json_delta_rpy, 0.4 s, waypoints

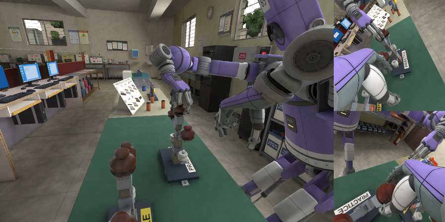R 504 8 264, 0 2 -100, -66 75 2, 57, tips 14 11 124, 24 83 126, 6 82 125, -10 40 66. L 383 243 271, 0 0 -100, -50 86 0, 60, tips 15 -9 125, 24 -84 125, 7 -84 125, -10 -40 66. Base. Camera 557 574 456, -1 -94 -34, -100 0 2

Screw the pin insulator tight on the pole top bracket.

{"right": {"position": {"x": -0.2, "y": -0.1, "z": 1.3}, "rotation": {"roll": -0.7, "pitch": -0.6, "yaw": 36.6}, "thumb": {"thumb_x": 0.0, "thumb_y": 0.1, "thumb_z": 0.0}, "index": {"index_x": -0.1, "index_y": 0.6, "index_z": 0.0}, "middle": {"middle_x": 0.0, "middle_y": 0.5, "middle_z": 0.0}, "ring": {"ring_x": 0.0, "ring_y": 0.0, "ring_z": 0.1}}, "left": {"position": {"x": 0.0, "y": -0.2, "z": 0.7}, "rotation": {"roll": -0.1, "pitch": -0.1, "yaw": 0.0}, "grip": 0.63, "thumb": {"thumb_x": 0.2, "thumb_y": 0.6, "thumb_z": 0.0}, "index": {"index_x": 0.0, "index_y": -0.2, "index_z": 0.0}, "middle": {"middle_x": 0.0, "middle_y": -0.2, "middle_z": 0.0}, "ring": {"ring_x": 0.0, "ring_y": 0.0, "ring_z": 0.1}}}
